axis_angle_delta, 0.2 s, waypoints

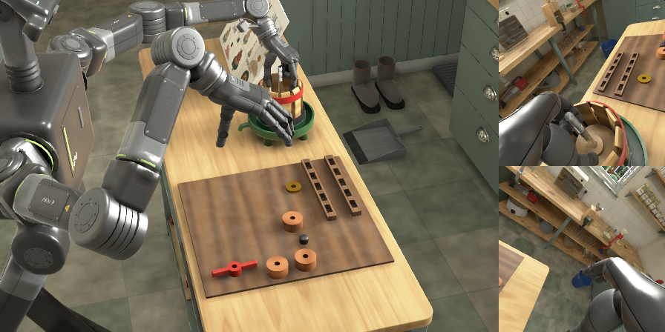R 457 -204 514, 7 -5 -100, 99 9 7, 96, tips 15 -12 123, 21 106 124, 4 106 125, -13 107 122, -28 104 102. L 495 535 153, -10 -24 -96, -91 42 -1, 35, tips 15 -13 125, 14 -81 126, 6 -45 69, -10 -41 61, -21 -40 56. Base. Camera 524 -1361 1357, -5 79 -62, 100 4 -4

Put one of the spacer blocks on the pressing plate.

right position: 0.0 0.0 0.0; thumb: 0.0 0.0 0.0
left position: 0.0 0.0 0.0; gripper: 3.7; thumb: 0.0 0.2 0.0; index: 0.0 -0.1 0.0; middle: 0.0 0.1 0.5; ring: 0.0 0.1 0.5; little: 0.0 0.0 0.2
base: 0.0 0.0 0.0
